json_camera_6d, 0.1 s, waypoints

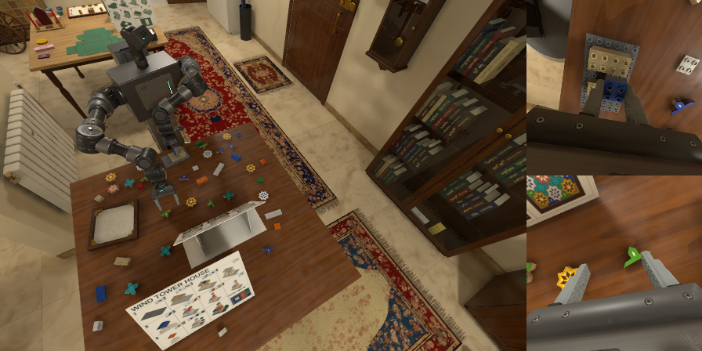R -501 157 1169, 13 86 50, -93 28 -24, 80. L -545 -158 1370, -5 55 83, 58 69 -42, 30. Base. Camera 1156, 5 -55 -83
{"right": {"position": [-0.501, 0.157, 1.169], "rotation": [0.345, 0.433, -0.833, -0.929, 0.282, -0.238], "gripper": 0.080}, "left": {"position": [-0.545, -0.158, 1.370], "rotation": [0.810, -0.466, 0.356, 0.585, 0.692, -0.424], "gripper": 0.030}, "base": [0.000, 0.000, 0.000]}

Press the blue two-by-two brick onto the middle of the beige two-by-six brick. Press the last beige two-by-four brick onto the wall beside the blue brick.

{"right": {"position": [-0.503, 0.158, 1.169], "rotation": [0.346, 0.430, -0.834, -0.928, 0.285, -0.239], "gripper": 0.080}, "left": {"position": [-0.546, -0.157, 1.370], "rotation": [0.812, -0.464, 0.353, 0.581, 0.697, -0.420], "gripper": 0.000}, "base": [0.000, 0.000, 0.000]}
